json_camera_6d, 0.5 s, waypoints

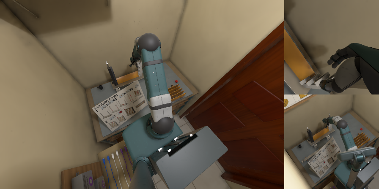R -67 -299 969, 24 39 89, -56 -69 45, 44, tips 15 18 124, 23 77 126, 6 78 125. Base. Camera 1695, 0 -51 -86
{"arm": {"position": [-0.067, -0.299, 0.969], "rotation": [-0.791, 0.610, -0.056, -0.565, -0.692, 0.450], "gripper": 0.044, "thumb": [0.015, 0.018, 0.124], "index": [0.023, 0.077, 0.126], "middle": [0.006, 0.078, 0.125]}, "base": [0.000, 0.000, 0.000]}

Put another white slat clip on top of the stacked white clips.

{"arm": {"position": [-0.047, -0.170, 1.018], "rotation": [-0.942, 0.311, -0.125, -0.314, -0.687, 0.656], "gripper": 0.042, "thumb": [0.015, 0.018, 0.124], "index": [0.023, 0.075, 0.126], "middle": [0.006, 0.075, 0.125]}, "base": [0.000, 0.000, 0.000]}
